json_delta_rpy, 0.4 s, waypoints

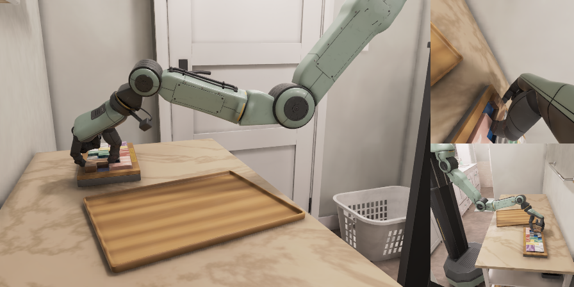R 804 54 50, 18 -44 -88, 94 35 2, 31, tips 20 22 148, 19 89 150, 8 54 75, -14 52 68. Base. Camera 455 892 316, 5 -97 -25, -100 -5 -1

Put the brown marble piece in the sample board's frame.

{"arm": {"position": {"x": -0.8, "y": 0.6, "z": 0.6}, "thumb": {"thumb_x": -0.3, "thumb_y": -1.1, "thumb_z": 0.0}, "index": {"index_x": 0.0, "index_y": 1.2, "index_z": 0.0}, "middle": {"middle_x": 0.0, "middle_y": -0.6, "middle_z": 0.6}, "ring": {"ring_x": 0.0, "ring_y": 0.1, "ring_z": 0.0}}, "base": {"forward": 0.2, "left": 0.0, "turn_left": 0.0}}
